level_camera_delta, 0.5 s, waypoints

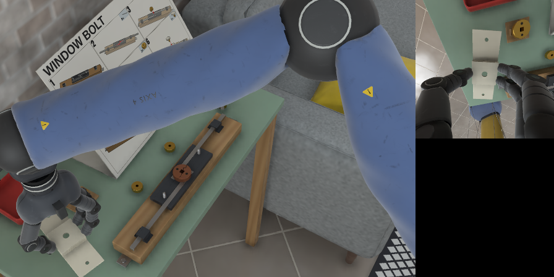R -270 909 512, 2 100 1, 74 -2 67, 48, tips 0 -36 176, 15 35 178, -15 35 178. Base. Camera 992, 0 77 64, 100 0 0

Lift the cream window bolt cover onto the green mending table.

R495560496500496502487t500502500i500499500m500499500 B500500500
